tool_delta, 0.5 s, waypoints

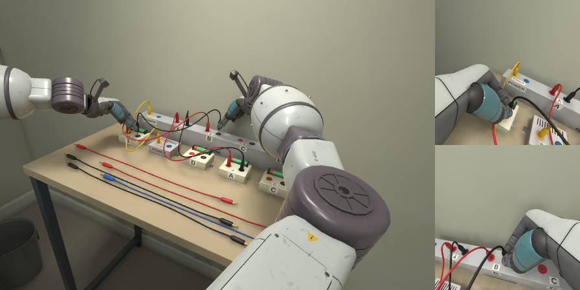R 57 360 832, -58 80 17, 40 9 91, 0, tips 19 47 153, 24 72 155, 9 56 79. L -267 406 829, 67 72 16, 28 -5 -96, 0, tips 20 -53 153, 24 -76 155, 9 -56 78. Base. Camera 483, 5 48 88, 99 -11 0

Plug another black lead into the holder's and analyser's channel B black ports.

R493502509t503509497i502491497m500500499 L492499509500500500500t503482493i503519494m500500500 B500500500
